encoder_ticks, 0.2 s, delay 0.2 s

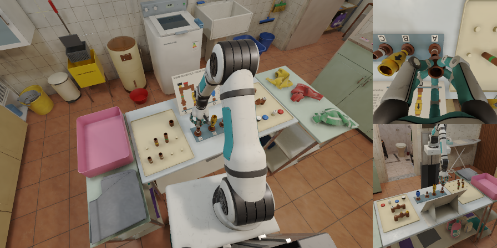R joints 3 44 106 0 30 -50, 571 -27 154, 0 0 -100, 69 73 0, 28, tips 0 -18 147, 20 -6 147, 14 20 147, -14 19 146, -19 -6 146. Torso joints 863. Base. Camera 14 172 978, 56 -12 -82, -20 -98 0
2084,2549,3253,2049,2389,1479,28,0,-18,147,20,-6,147,14,20,147,-14,19,146,-19,-6,146,863,0,0,2048

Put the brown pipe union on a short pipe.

2088,2593,3238,2049,2360,1476,13,0,-1,138,-2,1,133,-1,-1,133,2,1,133,0,0,134,863,0,0,2048
